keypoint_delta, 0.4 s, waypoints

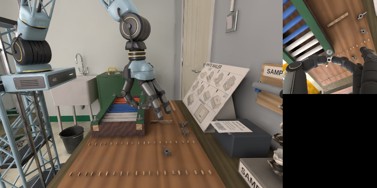R -15 197 521, 0 100 0, 82 0 -57, 11, tips 0 -20 158, 30 100 174, 0 14 160, -30 100 174. Camera 322, -1 27 96, 100 5 0

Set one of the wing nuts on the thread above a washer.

R500523500509500494491500506t500503499i500500500m500496498r500500500
